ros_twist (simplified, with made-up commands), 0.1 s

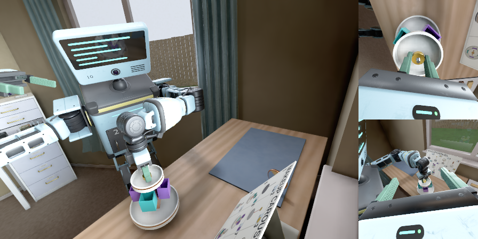R 342 -266 546, 48 81 -34, 87 -49 6, 110. L 488 -59 189, 0 1 -100, 99 -11 0, 31. Base. Camera 965 -141 589, -81 42 -40, 51 85 -14

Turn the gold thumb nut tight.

right_twist: {linear: {x: 0.000, y: 0.000, z: 0.000}, angular: {x: 0.00, y: 0.00, z: 0.00}}
right_gripper: {position: 0.110}
left_twist: {linear: {x: 0.000, y: 0.000, z: 0.000}, angular: {x: 0.00, y: 0.00, z: -0.38}}
left_gripper: {position: 0.000}
cmd_vel: {linear: {x: 0.000, y: 0.000}, angular: {z: 0.00}}
